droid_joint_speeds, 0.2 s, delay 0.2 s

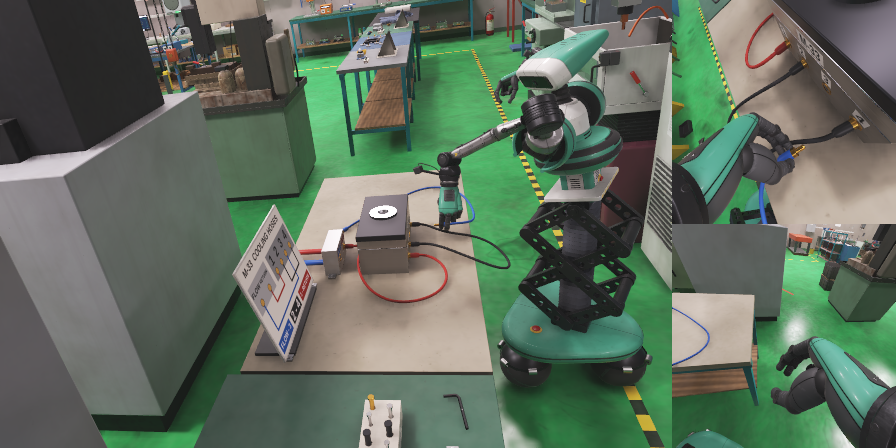R joints 23 66 35 134 99 -95 51, 365 -251 260, -2 49 -87, 100 4 0, 26, tips 15 26 124, 24 67 125, 6 67 125, -10 40 66, -21 39 60. L joints 39 133 -49 130 97 -66 135, 293 490 48, 24 -27 -93, 45 -82 35, 10, tips 15 -35 124, 23 -60 126, 6 -60 125, -10 -43 56, -22 -41 51. Torso joints 194. Base. Camera -442 1872 880, 59 -67 -45, -79 -60 -14

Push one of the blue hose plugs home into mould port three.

[-0.01, -0.02, 0.02, 0.00, 0.00, -0.02, -0.01, 0.73, 0.000, 0.000, 0.000, 0.000, 0.000, 0.000, 0.000, 0.000, 0.000, 0.000, 0.000, 0.000, 0.000, 0.000, 0.000, 0.00, 0.01, 0.01, 0.01, 0.00, 0.00, 0.01, 1.00, 0.000, 0.000, 0.000, 0.000, 0.000, 0.000, 0.000, 0.000, 0.000, 0.000, 0.000, 0.000, 0.000, 0.000, 0.000, 0.000, -0.042, 0.078, 0.00]
